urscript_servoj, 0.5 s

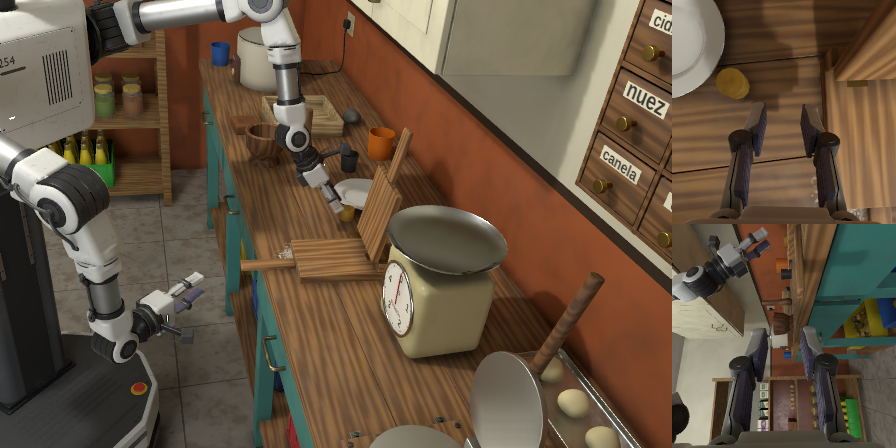R joints 77 -8 74 103 -88 -87, 494 41 874, 8 100 0, 0 0 -100, 32. L joints 114 23 101 35 28 -24, 607 458 933, 46 33 -82, 59 -80 1, 33. Torso joints 785. Camera 1195 -794 1754, -35 76 -54, 87 48 10
servoj([1.3494, -0.1469, 1.2942, 1.7926, -1.5326, -1.5251]) # right
rq_move(171) # right
servoj([1.9943, 0.4024, 1.7648, 0.6110, 0.4971, -0.4208]) # left
rq_move(167) # left
set_torso([0.785])

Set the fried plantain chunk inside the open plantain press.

servoj([1.9665, 0.3769, 1.6866, 1.0609, 0.5455, -0.5170]) # left
rq_move(75) # left
